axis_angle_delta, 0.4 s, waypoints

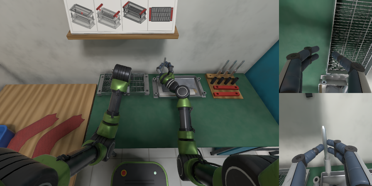R 707 -160 972, 100 1 0, 1 -100 0, 6, tips 0 -12 144, 12 11 146, -12 11 146. L 574 77 881, 0 0 -100, 100 0 0, 33, tips 0 26 146, 12 -24 146, -12 -25 147. Base. Head 0 55. Camera 106 -1 1518, 57 0 -82, 0 -100 0

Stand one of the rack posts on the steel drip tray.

right position: -0.1 4.9 -1.1; rotation: 0.01 0.03 1.00 3.3; gripper: 0.0; thumb: 0.0 1.9 -0.9; index: 0.0 -1.8 -0.8; middle: 0.0 -1.7 -0.8
left position: 0.0 0.0 0.0; gripper: 3.4; thumb: 0.0 0.1 0.0; index: 0.0 0.0 0.0; middle: 0.0 0.0 0.0
base: 0.0 0.0 0.0
